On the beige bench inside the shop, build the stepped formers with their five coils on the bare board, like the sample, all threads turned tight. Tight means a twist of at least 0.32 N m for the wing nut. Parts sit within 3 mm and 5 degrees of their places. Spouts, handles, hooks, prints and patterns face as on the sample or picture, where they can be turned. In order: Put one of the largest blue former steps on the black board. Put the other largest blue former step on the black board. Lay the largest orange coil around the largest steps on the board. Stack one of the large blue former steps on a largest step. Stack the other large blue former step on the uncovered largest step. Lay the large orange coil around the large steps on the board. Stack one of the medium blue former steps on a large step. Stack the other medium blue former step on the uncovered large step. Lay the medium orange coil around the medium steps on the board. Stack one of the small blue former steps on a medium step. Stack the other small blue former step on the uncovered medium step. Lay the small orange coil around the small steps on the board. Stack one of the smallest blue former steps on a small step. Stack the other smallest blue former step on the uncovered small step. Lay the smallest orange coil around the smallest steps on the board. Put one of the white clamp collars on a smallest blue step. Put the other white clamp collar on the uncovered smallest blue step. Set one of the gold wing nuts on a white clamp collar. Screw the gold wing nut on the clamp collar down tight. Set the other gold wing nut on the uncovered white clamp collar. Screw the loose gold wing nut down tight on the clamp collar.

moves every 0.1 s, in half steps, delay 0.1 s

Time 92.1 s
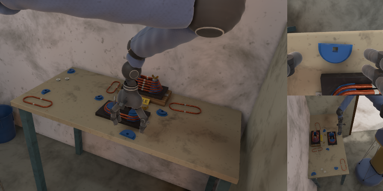C530 R497659453500600500411500545099t500434677i515555678m485556678e534514370

Rt500509500i500495500m500495500
Rt500509500i500495500m500495500
Rt500509500m500496500
Rt500510500
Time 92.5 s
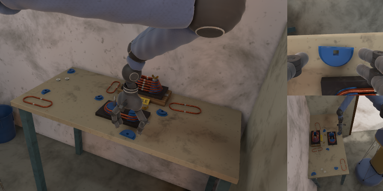C530 R497661453500600500411500545080t500445677i515547678m485548678e534514370

Rt500501500i500497500
R498498501t500505499i500494499m500494499
R496498502t500502500i500499500m500499500
Rt500507500i500497500m500496500
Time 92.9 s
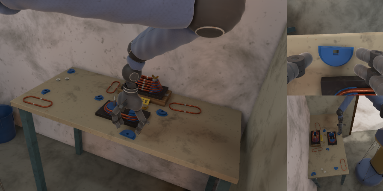C530 R497661453500600500411500545071t500450677i515543678m485544678e534514370

Rt500501500i500503500m500503500
Ri500503500
Rm500503500
R499504498
